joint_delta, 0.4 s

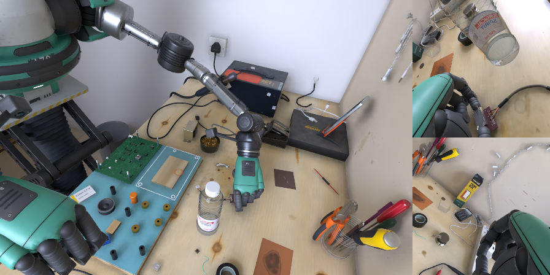R joints 54 62 -33 114 55 -64 26, 580 -246 233, 26 6 -97, 93 25 26, 0, tips 17 39 106, 20 51 108, 7 44 68, -10 41 60, -21 40 55. L joints 77 21 -78 42 103 -51 -53, 668 112 -1, 1 -1 -100, -50 86 -1, 13, tips 17 -27 106, 17 -66 107, 6 -44 67, -10 -40 59, -21 -40 54. Torso joints 217. Base. Camera 769 -297 558, -36 68 -64, 85 52 7

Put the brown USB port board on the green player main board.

R500500500501500500500501t500501499i500498499m500500500r500500500l500500499 L523522469534520501521487t501489495i502513495m500500497r500499498l500499498 B500500500
